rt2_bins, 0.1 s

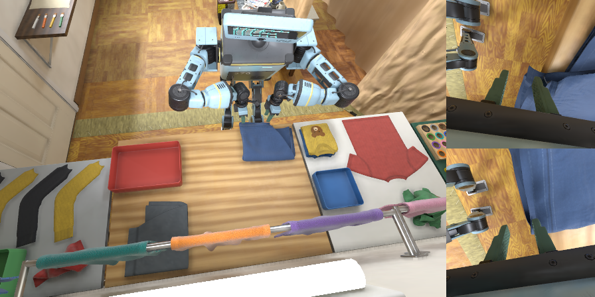R 334 -54 805, 11 14 -98, 99 3 11, 39. L 326 94 801, 11 -13 -98, 99 6 10, 41. Base. Camera 1022 -223 1835, -43 4 -90, 5 100 2

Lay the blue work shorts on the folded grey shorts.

0 127 127 128 128 128 128 165 128 128 128 128 128 128 160 128 128 128
